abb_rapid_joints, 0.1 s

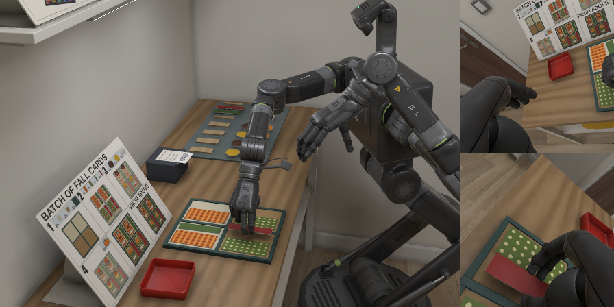R joints 92 -12 -99 58 86 -44 8, 506 245 842, 0 1 -100, 43 90 0, 23, tips 15 25 125, 24 63 125, 7 64 125, -10 43 56, -22 41 51. L joints 120 84 -63 110 94 -104 26, 361 423 1167, 0 0 -100, -100 0 0, 96, tips 15 12 123, 21 -106 124, 4 -106 125, -13 -107 122, -28 -104 102. Torso joints 233. Base. Camera 742 1433 1725, -14 -87 -47, -99 17 -3
T_ROB_R: MoveAbsJ [91.6,-12.3,-98.9,57.6,86.2,-43.9,8.2], vmax, fine, tool0;
T_ROB_R: g_MoveTo 23.4;
T_ROB_R: Set_thumb [14.8,24.9,124.8];
T_ROB_R: Set_index [23.8,63.1,125.3];
T_ROB_R: Set_middle [6.9,63.5,125.0];
T_ROB_R: Set_ring [-10.0,43.1,55.6];
T_ROB_R: Set_little [-21.8,41.5,50.7];
T_ROB_L: MoveAbsJ [120.3,83.5,-63.3,109.7,93.6,-104.2,26.3], vmax, fine, tool0;
T_ROB_L: g_MoveTo 96.0;
T_ROB_L: Set_thumb [15.1,12.0,123.1];
T_ROB_L: Set_index [21.1,-105.7,124.2];
T_ROB_L: Set_middle [4.0,-106.2,125.3];
T_ROB_L: Set_ring [-12.5,-106.9,121.6];
T_ROB_L: Set_little [-28.1,-104.4,102.2];
Set_torso [233.0];
Set_base [0.0,0.0,0.0];

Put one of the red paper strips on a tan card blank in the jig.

T_ROB_R: MoveAbsJ [88.8,-12.3,-97.0,57.1,82.8,-44.5,7.9], vmax, fine, tool0;
T_ROB_R: g_MoveTo 9.1;
T_ROB_R: Set_thumb [14.8,28.9,124.8];
T_ROB_R: Set_index [23.8,62.1,125.3];
T_ROB_R: Set_middle [6.9,62.5,125.0];
T_ROB_R: Set_ring [-10.1,43.4,55.4];
T_ROB_R: Set_little [-21.4,41.5,50.7];
T_ROB_L: MoveAbsJ [120.4,83.5,-63.2,109.7,93.7,-104.3,26.3], vmax, fine, tool0;
Set_base [0.0,-0.1,0.0];
